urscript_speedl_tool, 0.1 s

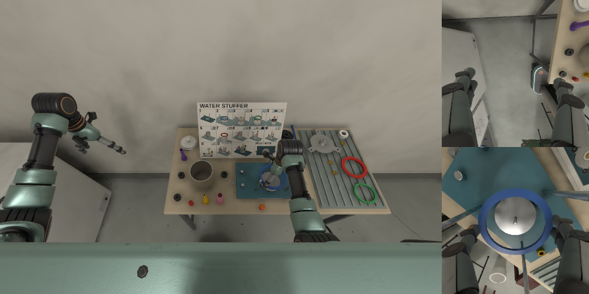R 240 767 330, -1 100 0, 64 0 77, 117, tips 0 -68 146, 12 66 147, -12 66 147. L -453 587 361, 0 100 0, 100 0 -9, 126, tips 0 75 145, 12 -74 147, -12 -74 147. Base. Head 0 57. Camera 1654, 0 84 54, 100 0 0

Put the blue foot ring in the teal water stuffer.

speedl(in_tool([-0.003, 0.003, 0.059, 0.00, 0.00, 0.00]), a=5) # right
rq_move(47) # right
set_thumb([0.000, 0.000, 0.000]) # right
set_index([0.000, 0.000, 0.000]) # right
set_middle([0.000, 0.000, 0.000]) # right
speedl(in_tool([0.000, 0.000, 0.000, 0.00, 0.00, 0.00]), a=5) # left
rq_move(0) # left
set_thumb([0.000, 0.000, 0.000]) # left
set_index([0.000, 0.000, 0.000]) # left
set_middle([0.000, 0.000, 0.000]) # left
set_base([0.000, 0.000, 0.00])
set_head([0.00, 0.00])
